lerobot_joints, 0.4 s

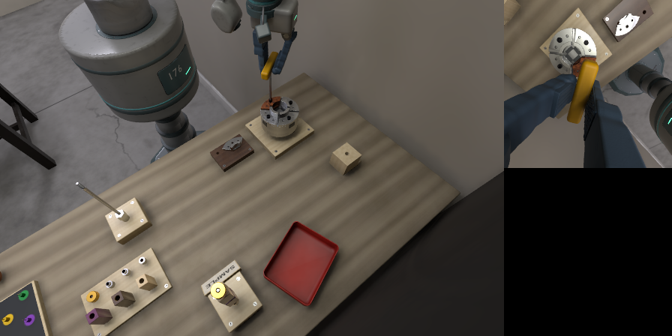R joints 2 24 121 1 35 -100, 482 -18 200, 0 1 -100, -99 -13 0, 16. Torso joints 249. Base. Camera 721 -476 621, -29 42 -86, 88 47 -7
{"j1.pos": 2.4, "j2.pos": 23.6, "j3.pos": 120.8, "j4.pos": 0.6, "j5.pos": 35.4, "j6.pos": -100.5, "grip.pos": 18, "t1.pos": 249.2, "forward.pos": 0.0, "left.pos": 0.0, "turn_left.pos": 0.0}

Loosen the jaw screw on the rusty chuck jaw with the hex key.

{"j1.pos": 2.4, "j2.pos": 22.5, "j3.pos": 120.1, "j4.pos": 0.4, "j5.pos": 37.6, "j6.pos": -100.5, "grip.pos": 0, "t1.pos": 249.2, "forward.pos": 0.0, "left.pos": 0.0, "turn_left.pos": 0.0}
